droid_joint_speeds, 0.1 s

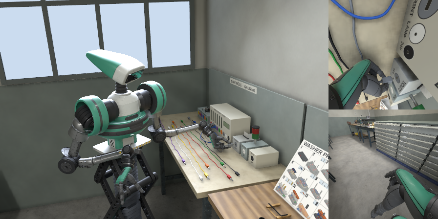R joints -29 18 -36 140 -56 -100 129, 277 -196 91, 60 0 -80, -1 -100 -1, 72, tips 15 -12 123, 15 106 124, 6 43 74, -10 40 66, -22 39 60. L joints -14 10 65 92 64 -67 116, 288 633 50, 99 12 -1, 1 1 100, 6, tips 15 -32 124, 16 -59 125, 7 -45 62, -10 -43 56, -22 -41 51. Torso joints 362. Base. Camera 1170 -859 850, -67 68 -30, 72 69 -5

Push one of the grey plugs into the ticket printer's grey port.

[0.00, 0.00, 0.00, 0.00, 0.00, 0.00, 0.00, 0.26, 0.000, 0.000, 0.000, 0.000, 0.000, 0.000, 0.000, 0.000, 0.000, 0.000, 0.000, 0.000, 0.000, 0.000, 0.000, 0.00, 0.00, 0.00, 0.00, 0.00, 0.00, 0.00, 1.00, -0.006, -0.032, -0.009, 0.010, 0.030, -0.010, 0.000, 0.000, 0.000, 0.000, 0.000, 0.000, 0.000, 0.000, 0.000, 0.000, 0.000, 0.000, 0.00]
